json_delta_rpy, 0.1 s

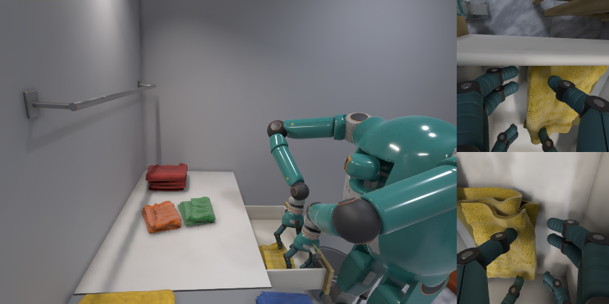R 301 -130 711, 13 13 -98, -99 0 -13, 38, tips 0 -29 146, 12 26 146, -12 27 146. L 305 -9 712, 14 -6 -99, 99 0 14, 38, tips 0 28 145, 12 -27 146, -12 -26 147. Base. Camera 676 698 1356, -13 -95 -29, -99 11 6

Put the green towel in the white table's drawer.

{"right": {"position": {"x": 0.5, "y": -0.3, "z": 9.4}, "grip": 0.29}, "left": {"position": {"x": 0.0, "y": 0.0, "z": 9.9}, "grip": 0.29}}
